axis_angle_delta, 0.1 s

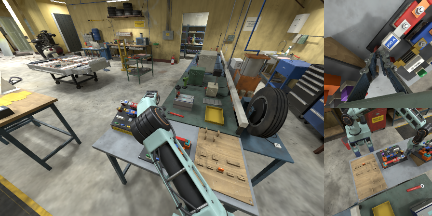R 504 436 86, 0 0 -100, -55 -84 0, 12. Base. Camera 1 168 692, 75 30 -59, 37 -93 0

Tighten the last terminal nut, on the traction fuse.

rotation: 0.00 0.00 -1.00 28.4; gripper: 0.0
base: 0.0 0.0 0.0
